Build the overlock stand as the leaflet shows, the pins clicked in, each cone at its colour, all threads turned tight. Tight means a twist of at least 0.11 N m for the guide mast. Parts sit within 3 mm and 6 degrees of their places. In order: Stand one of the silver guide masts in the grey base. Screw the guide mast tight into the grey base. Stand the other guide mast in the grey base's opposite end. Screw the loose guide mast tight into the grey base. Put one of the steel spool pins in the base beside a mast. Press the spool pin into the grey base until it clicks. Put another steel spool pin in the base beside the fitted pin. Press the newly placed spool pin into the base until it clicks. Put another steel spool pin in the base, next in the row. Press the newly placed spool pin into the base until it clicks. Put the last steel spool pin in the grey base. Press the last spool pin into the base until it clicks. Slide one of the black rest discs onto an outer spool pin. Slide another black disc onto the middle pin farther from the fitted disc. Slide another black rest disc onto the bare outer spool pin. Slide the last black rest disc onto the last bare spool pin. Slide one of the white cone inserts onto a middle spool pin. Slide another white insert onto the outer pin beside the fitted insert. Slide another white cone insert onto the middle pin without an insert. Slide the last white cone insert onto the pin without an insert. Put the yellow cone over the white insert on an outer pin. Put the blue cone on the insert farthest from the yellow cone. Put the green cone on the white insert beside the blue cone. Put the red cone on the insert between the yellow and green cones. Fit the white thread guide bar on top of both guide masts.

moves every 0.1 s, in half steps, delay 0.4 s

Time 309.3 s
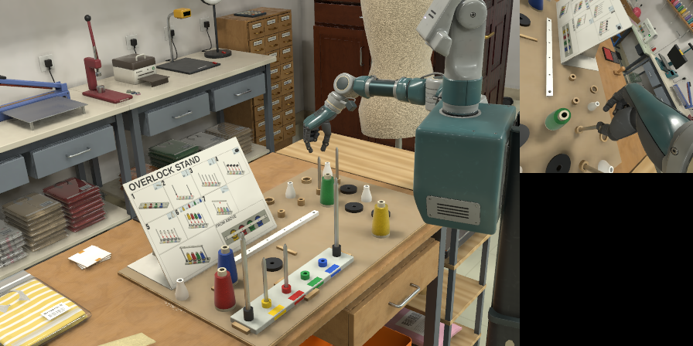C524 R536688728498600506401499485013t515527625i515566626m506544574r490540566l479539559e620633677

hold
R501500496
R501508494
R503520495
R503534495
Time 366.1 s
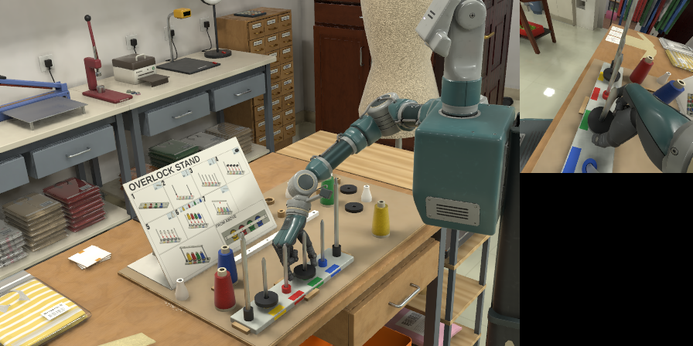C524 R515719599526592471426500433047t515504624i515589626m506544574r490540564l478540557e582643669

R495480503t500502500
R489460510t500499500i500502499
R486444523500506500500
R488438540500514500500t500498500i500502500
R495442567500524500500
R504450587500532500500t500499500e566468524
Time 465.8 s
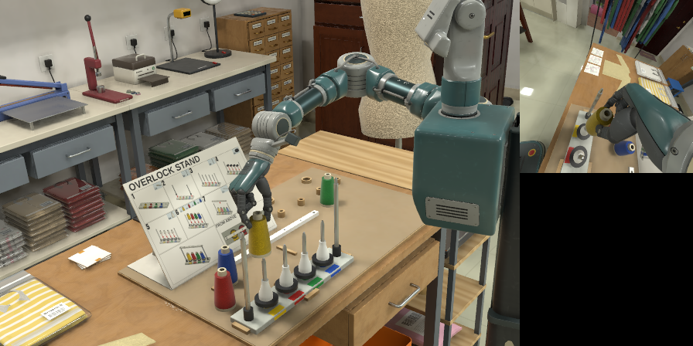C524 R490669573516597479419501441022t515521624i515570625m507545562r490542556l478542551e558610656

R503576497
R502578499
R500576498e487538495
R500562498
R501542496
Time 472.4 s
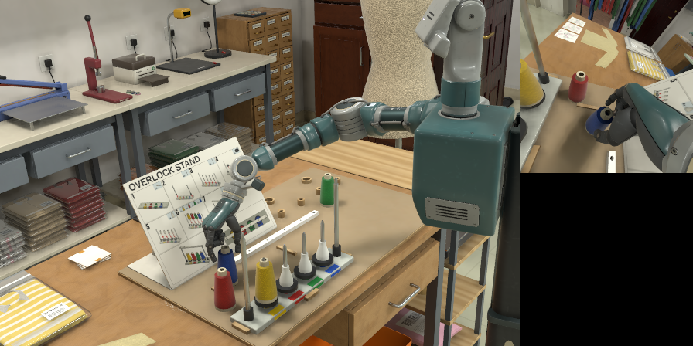C524 R467708605513597479415500447035t515512624i515582626m507543574r490540566l478539559e555639653

Rt500504500i500494500
Rt500504500i500494500
Rt500501500i500498500
Rt501507499i501492498m500500499r500500499
Rt501514497i502486496m500500497r500500497l501500497
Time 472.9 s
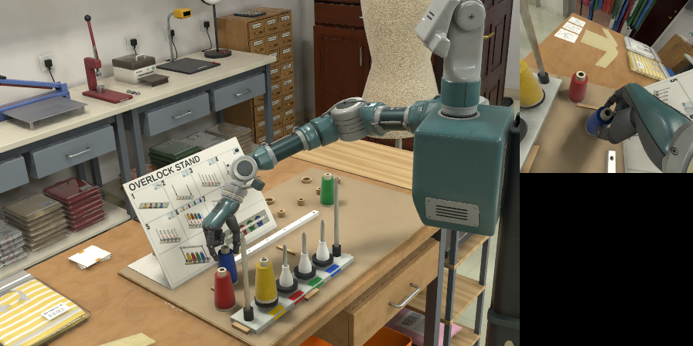C524 R467708605512597479415500447024t515519624i515574626m507543574r490540566l478539559e555639653

Rt501518496i502482495
Ri502484496m500500497r500500497
Rt501518496i502483496m500500497r500500497l501501498
Rm500500497l501501498
Rm500500497r500500497l500500498
Rm500500497l500500498
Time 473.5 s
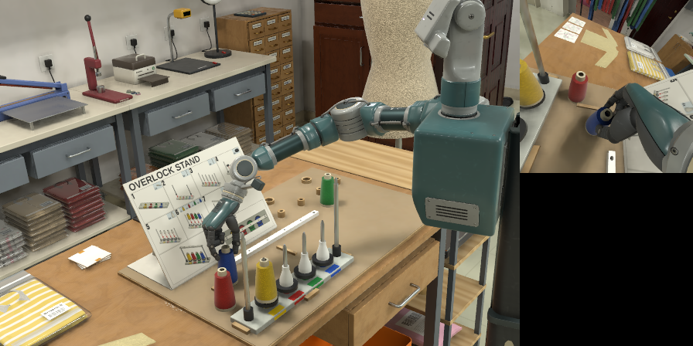C524 R467708605513597479415500447021t515521624i515571625m507543571r490540563l479539557e555639653

R501496496m500500497r500501497l500500498
R503484497
R507470497500498500500m500501498r500501498l500501498
R522456503500494500500
R541448508500490500500
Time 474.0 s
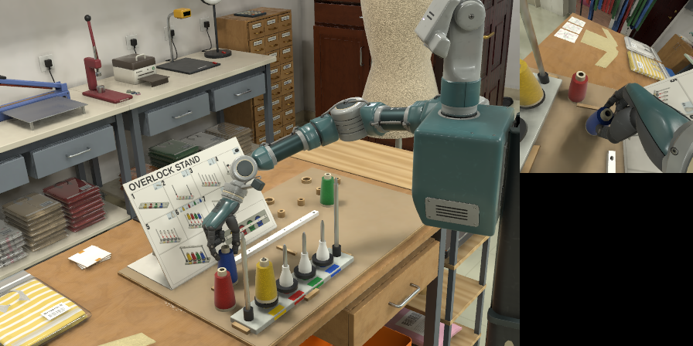C524 R467708605513597479415500447021t515521624i515571625m507543567r490540560l479540554e555639653

R560438514500486500500m500501498r499501499l500501499
R572434515500482500500e548462542
R578434516500478500500
R583438515500476498500
R585440516500476498500
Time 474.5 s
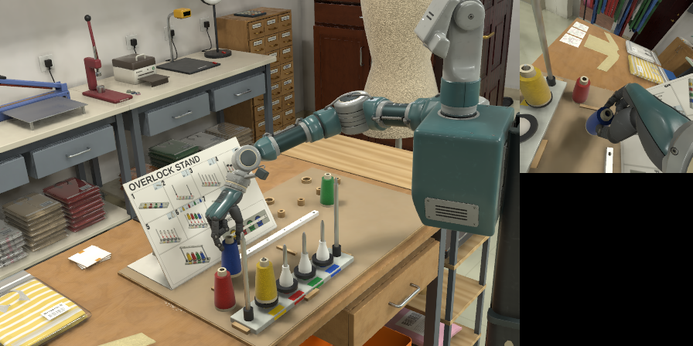C524 R471700606513597480418499443021t515521624i515571625m507544564r490541557l478541551e559635657

R585442516500476500500
R589446517500476500500
R590450517500476498500e561478527
R590454517500478498500e564480523
R587458516500480498500e565488520
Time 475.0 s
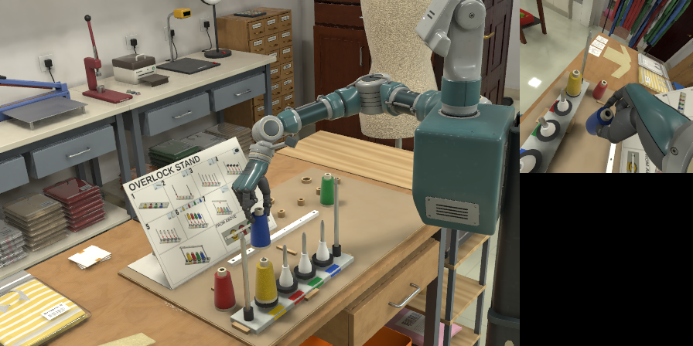C524 R492684611516597483430500429022t515521624i515571625m507545562r490542556l478542551e574626668

R569468514499486498500e553492512
R549478510499490498500
R526488504
hold
hold
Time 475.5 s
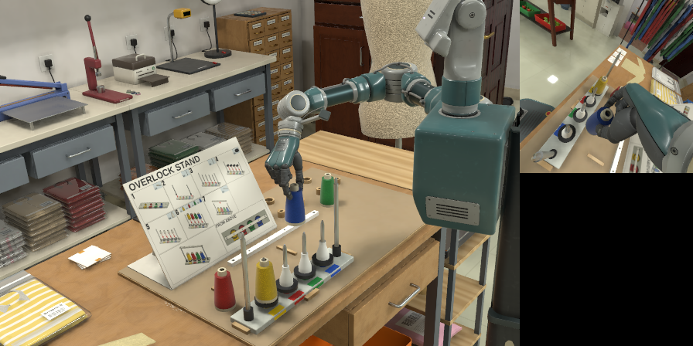C524 R516671617519597488445500416022t515521624i515571625m507545562r490542556l478542551e592621675

hold
R513500487502500500500
R528502478504500499500
R533502475
R530504478502500499500
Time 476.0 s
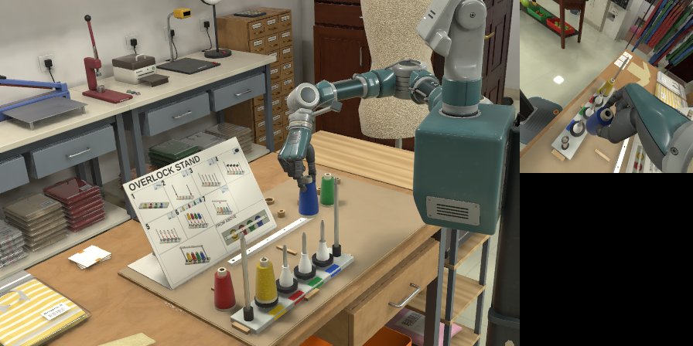C524 R522668619520597488449500414022t515521624i515571625m507545562r490542556l478542551e597621676

R523510483
R516520485
R508536492
R503552497e500514500
R500568498
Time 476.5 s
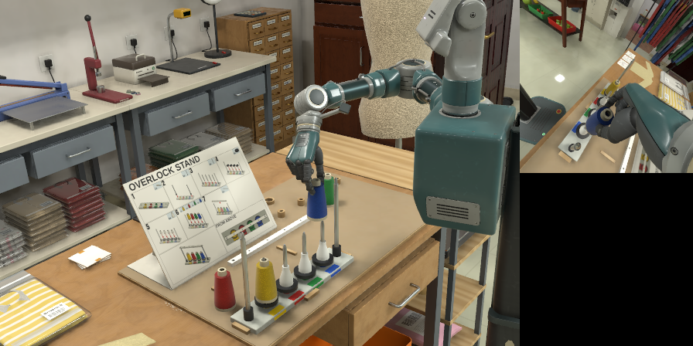C524 R528669615521597490449502414022t515521624i515571625m507545562r490542556l478542551e600620677

R502576499
R502580499
R502576499
R501560496
R501542496e496510499
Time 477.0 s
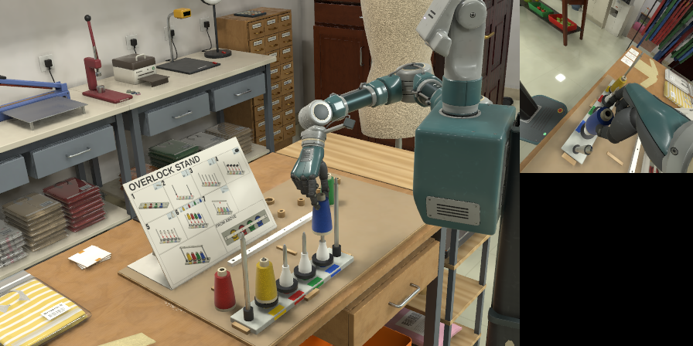C524 R530680613521597490449502414022t515521624i515571625m507545562r490542556l478542551e601624677

R501522496
hold
hold
R500500498
hold
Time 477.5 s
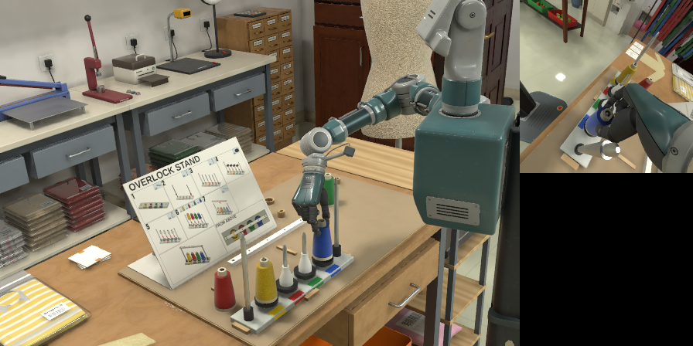C524 R530698613521597490449502414022t515521624i515571625m507545562r490542556l478542551e599631676

Rt503517496r500501499
hold
Rt502515497i502485497r500501500
Rt500506499i501494499
Rt499500500i500501500r500499500
Rt499499500r500499500
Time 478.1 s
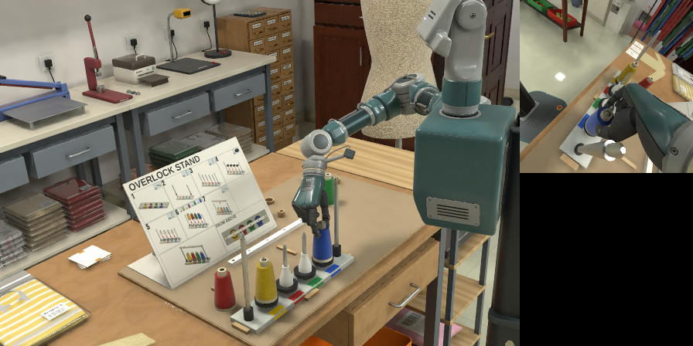C524 R530699613521597490449502414022t515521624i515571625m507545562r490542556l478542551e599631676

Rt499498500i500501500
Rt500498500i500502500
Rt500496500i500505500m500500501r500500501l500500501
Rt500495500i500506500m500499505r500500503l500500503
Rt500497500m500499506r500499504l500499503
Rm500500506r500499507l501498505
Rm500500506l500499503
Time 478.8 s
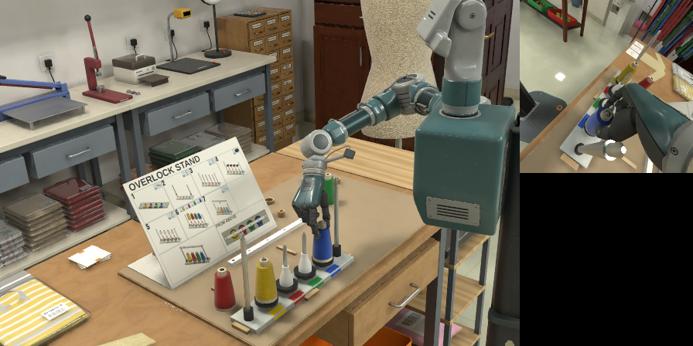C524 R530699613521597490449502414026t515518624i516574625m507545562r490542556l478542551e599631676

Rm500500505r500499504
Rm500499504r500500502l500500502
R498482500r500500502
R493462503
R490450506l501500501
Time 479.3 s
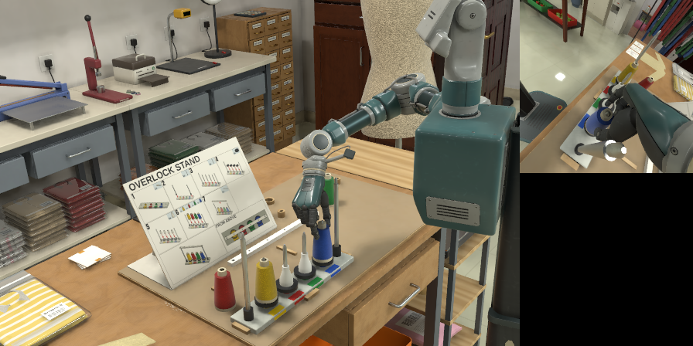C524 R530699613521597490449502414032t515514624i516579625m507544570r490541563l478540556e599631676

R491450512t500498500i500502500
R495462538500506500500t500497500i500503500l500500501
R500474568500512500500
R509488593500516500500l500499501e552488506
R512496604500520500500
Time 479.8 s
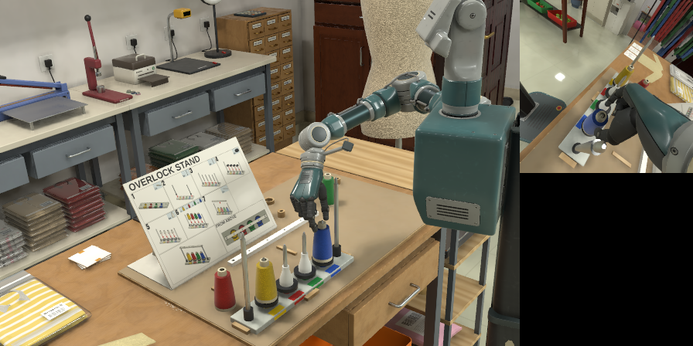C524 R529692614521597490449502414032t515514624i516579625m507543574r490540566l478540558e599629676

R513500608500522500500
R515504608500524500500
R515506608500526502500
R518506607500526502500
R518508607500528500500e529494499
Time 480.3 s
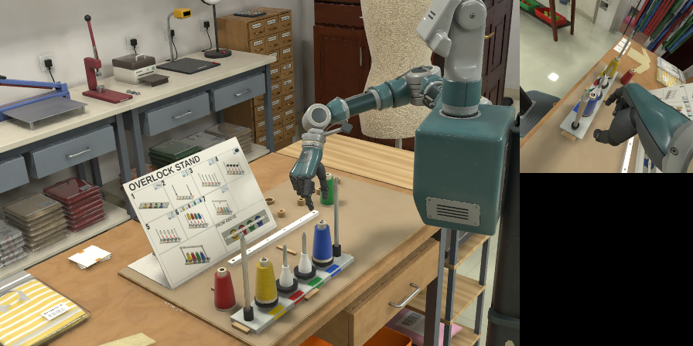C524 R529686634520597487439502420036t515512624i516582625m507543574r490540566l478539559e610626677

R518510607500528500500
R517510609502528500500
R520510607502526500500
R522512606502526500500
R522514606500524500500
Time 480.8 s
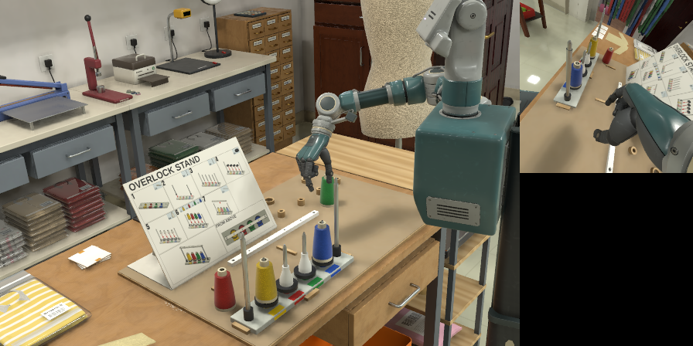C524 R533688663515597482422500437036t515512624i516582625m507543574r490540566l478539559e621626677

R523516604500522500500
R522520600502520500500e469508503
R520520579502514500500
R518518556502510500500
R512512528
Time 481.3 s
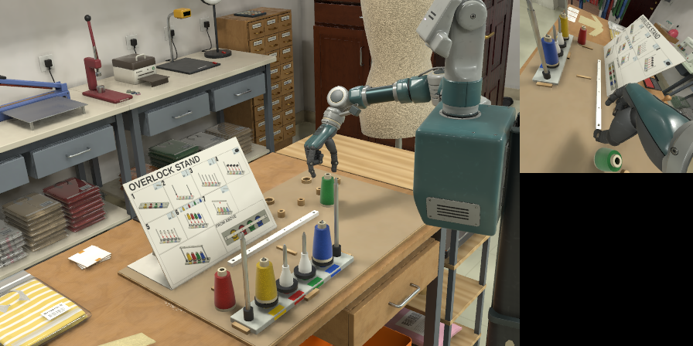C524 R538691692510597478409500458036t515512624i516582625m507543574r490540566l478539559e623628677

R504504507
hold
hold
R501510496
R503524497
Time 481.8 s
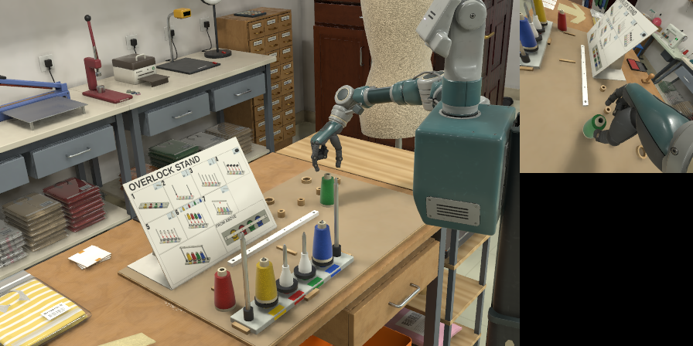C524 R543697712507597477405500469036t515512624i516582625m507543574r490540566l478539559e617630677

R501538496
R501544496
R501542496
R501530496
R501514496
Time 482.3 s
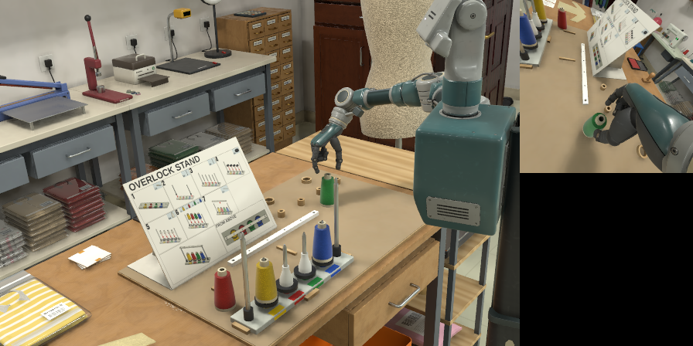C524 R543699712507597478405500469036t515512624i516582625m507543574r490540566l478539559e616631677

hold
hold
Rt500503500i500497500
Rt500505500i500495500
Rt500505500
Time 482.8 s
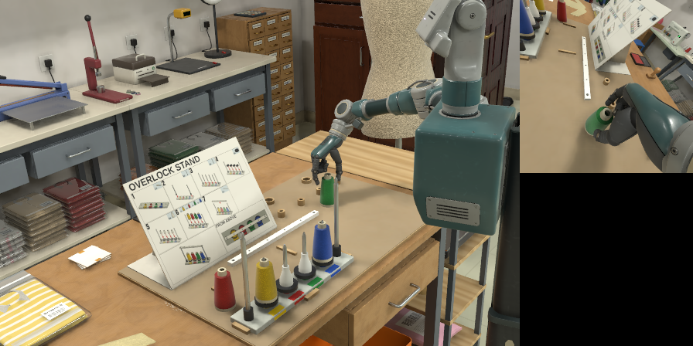C524 R543709712507597477405500469036t515512624i516582625m507543574r490540566l478539559e613636677

Rt500504500i500495500
Rt500504500i500495500
Ri500495500
Rt500504500i500495500
Rt500504500i500495500
Rt499500500i499500500
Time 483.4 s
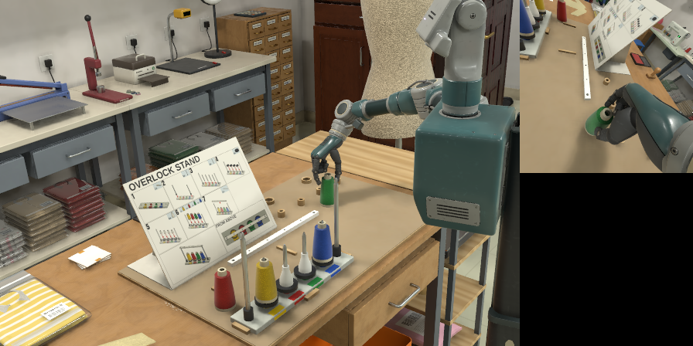C524 R543709712507597477405500469028t515517624i516577625m507543574r490540566l478539559e613636677

Rt500506499i500494499r500500499
Rt500513497i501488497m500500497r500500497l501500497
Rt501518496i502483496
Rm500500497r500500497
Rt501517496i502482495m500500497r500500497l501501497
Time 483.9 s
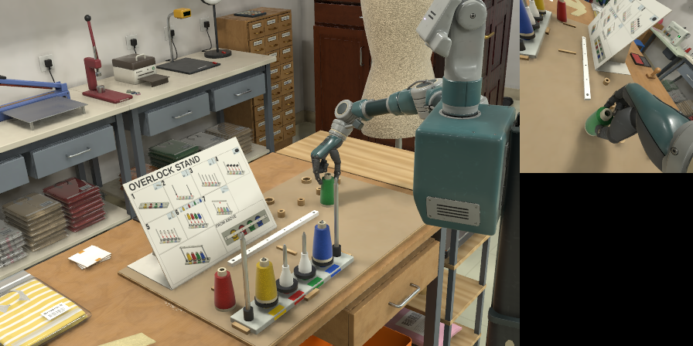C524 R543708712507597477405500469023t515519625i515572626m507543574r490540566l478539559e613636677

Rm500500497
Rm500500497r500500497
Ri503483496m500500497r500500497l500500498
R501496496
R501484496m500500497r500501497l500500498
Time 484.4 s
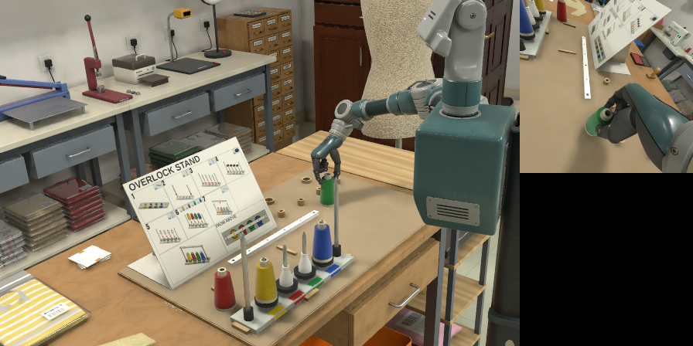C524 R543709712507597477405500469020t515521624i515571625m507543570r490540562l479539556e613636677

R500470492
R494462472
R489458450500498500500m500501498r499501499l500501499
R481454426500494500500e531472501
R476452412500492500500
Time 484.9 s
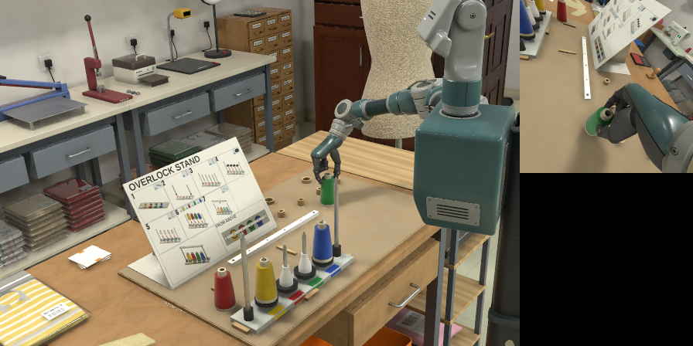C524 R543708712507597477405500469020t515521624i515571625m507543566r490540558l479540553e614635677

R472452403500492500500m500501500r500502499l500501500
R472454403500492500500
R472454403500490500500
R472456401500490502500
R473460399500490502500
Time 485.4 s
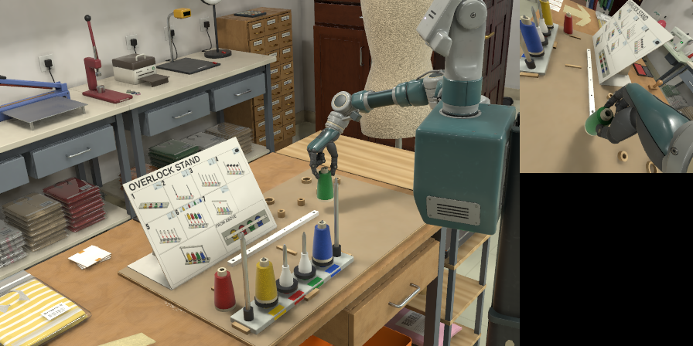C524 R539697698508597478406500465021t515521624i515571625m507544563r490542556l478541551e622629677

R472462401500490500500e487488503
R472462401498490500500e479488503
R471464398498490500500e472488504
R471466398500490500500
R471466398500488500500
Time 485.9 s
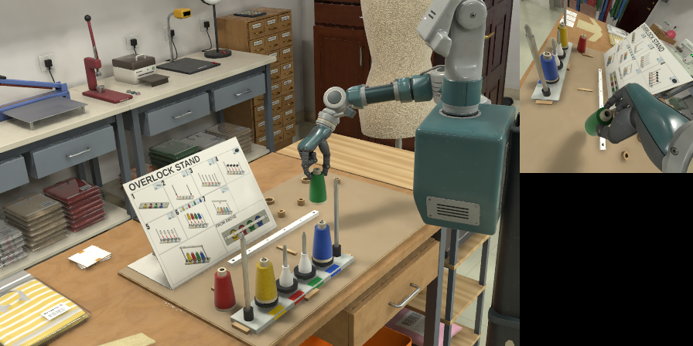C524 R531686672509597480409500458021t515522624i515570625m507545563r490543556l478542551e625626677

R473468397500488500500
R471470397500490500500
R471472397500492500500e445486497
R471476397500492502500e441484496
R473478399500492502500e438486494
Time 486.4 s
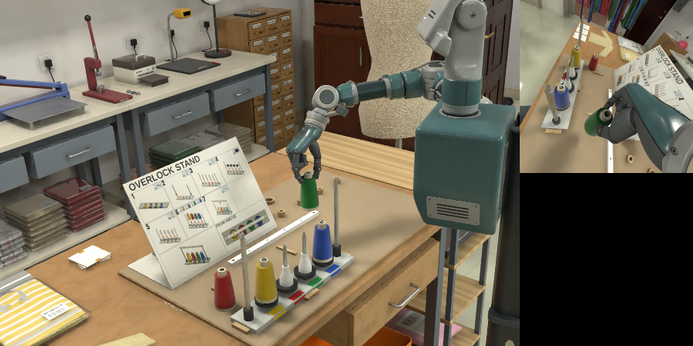C524 R523677646512597480414500449020t515522624i515570625m507545563r490543556l478542551e617623677

R474482403500492500500e436486491
R480486419
R487492441500498500500
R495496468t503517497
hold
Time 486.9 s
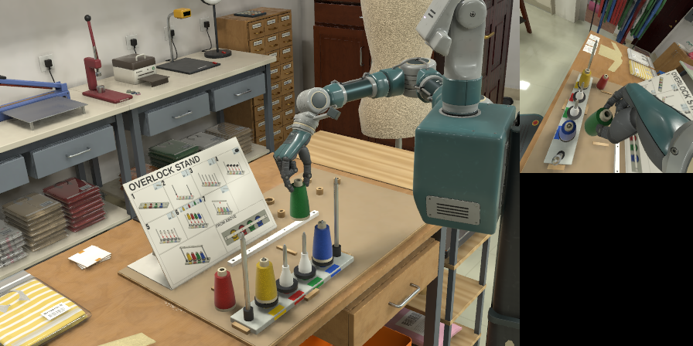C524 R515670620513597482419500442020t515522624i515570625m507545563r490543556l478542551e602619677

hold
R500498498
R501498494
R506500483
R515502471502500500500
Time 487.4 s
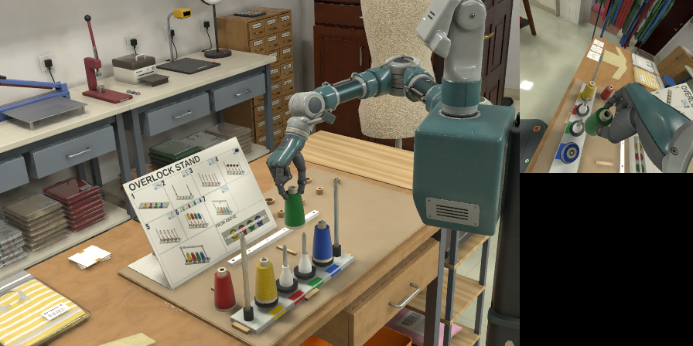C524 R512668607513597482420500440020t516522624i515570625m507545563r490543556l478542551e592617675

R518502465
R518504467504500501500
R514510475
R510520482t500517496
R505538489e496508499
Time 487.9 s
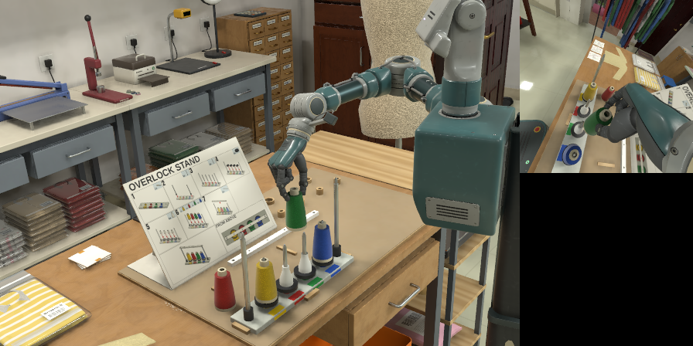C524 R513668605513597482420500440020t516522624i515570625m507545563r490543556l478542551e592617675

R501554494
R500566498
R502576499
R502580499500500500500
R502576499
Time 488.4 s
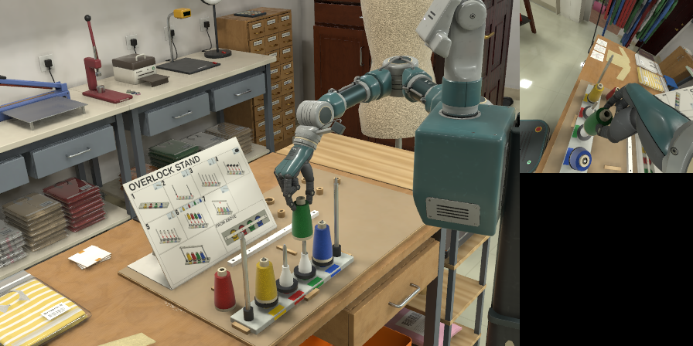C524 R516673599513598484420501440020t515522624i515570625m507545563r490543556l478542551e591618674

R502560499
R500542498e495516497
R501522496
hold
hold
